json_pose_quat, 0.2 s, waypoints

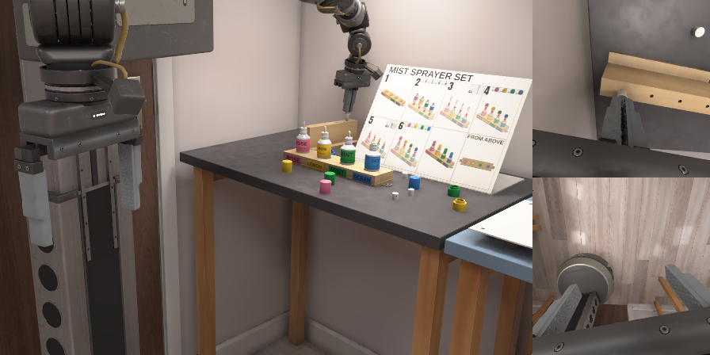R 432 -463 231, 0 0 -100, 0 -100 0, 110. L 152 866 114, -15 7 -99, -42 -91 0, 4. Base. Camera 880 -860 447, -49 82 -29, 86 51 1
{"right": {"position": [0.432, -0.463, 0.231], "rotation": [0.000, -1.000, 0.000, 0.000], "gripper": 0.110}, "left": {"position": [0.152, 0.866, 0.114], "rotation": [0.018, -0.973, 0.216, 0.084], "gripper": 0.004}, "base": [0.000, 0.000, 0.000]}

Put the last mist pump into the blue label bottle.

{"right": {"position": [0.431, -0.463, 0.231]}, "left": {"position": [0.152, 0.866, 0.115], "rotation": [0.018, -0.973, 0.216, 0.083], "gripper": 0.000}}
